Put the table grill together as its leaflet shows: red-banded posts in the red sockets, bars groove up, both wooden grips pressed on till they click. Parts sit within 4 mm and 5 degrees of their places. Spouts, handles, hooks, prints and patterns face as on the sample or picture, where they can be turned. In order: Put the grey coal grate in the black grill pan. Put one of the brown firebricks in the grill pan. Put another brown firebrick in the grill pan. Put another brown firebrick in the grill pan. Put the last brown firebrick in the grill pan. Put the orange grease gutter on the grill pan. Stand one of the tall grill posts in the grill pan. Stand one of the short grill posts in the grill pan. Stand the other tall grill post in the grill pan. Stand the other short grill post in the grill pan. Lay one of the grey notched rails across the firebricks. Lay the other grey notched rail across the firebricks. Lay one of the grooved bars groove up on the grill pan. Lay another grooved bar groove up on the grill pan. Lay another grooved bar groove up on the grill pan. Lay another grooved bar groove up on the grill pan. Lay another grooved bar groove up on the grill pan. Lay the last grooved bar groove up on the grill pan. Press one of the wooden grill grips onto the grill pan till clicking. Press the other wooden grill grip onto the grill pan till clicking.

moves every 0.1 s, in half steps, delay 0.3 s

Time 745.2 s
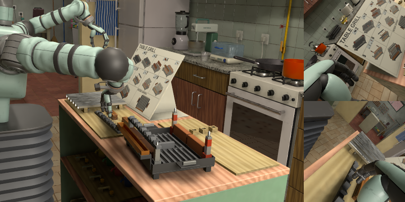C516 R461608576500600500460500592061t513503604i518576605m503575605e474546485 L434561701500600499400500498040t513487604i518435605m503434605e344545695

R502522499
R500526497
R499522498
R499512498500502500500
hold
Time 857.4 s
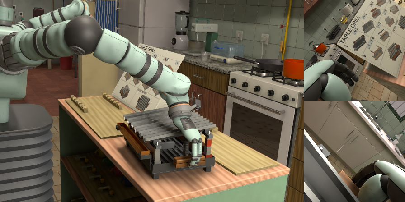C516 R530605470498600500539500408020t512523604i517555605m503555606e459526467 L434561700500600499400500498040t513487604i518435605m503434605e344545695

R499482498t501499500i500499500m500501500
R497468500i501500500
R493448501i501501500m500500499 L497498500
R490430503t500497500i500504500m500502499
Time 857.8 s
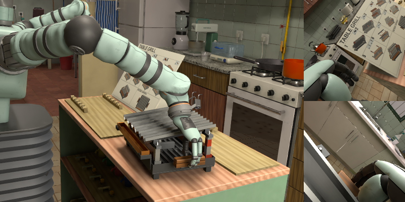C516 R530604470498600500539500408023t512521604i517557605m503558606e459526466 L434561700500600499400500498040t513487604i518435605m503434605e344545695

R479420506t500491500i500509500m500508499
R469418509t500486500i500514500m500514500
R456420515t500484500i500515500m500516500
R444422519
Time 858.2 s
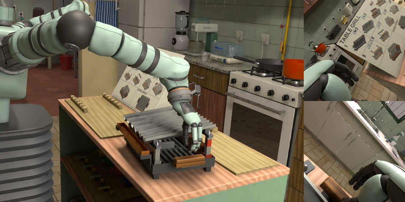C516 R528592471499600500539500408026t512520604i518559605m503559605e456523464 L434561700500600499400500498040t513487604i518435605m503434605e344545695

R435422521
R434426523
R438432522
R447442517
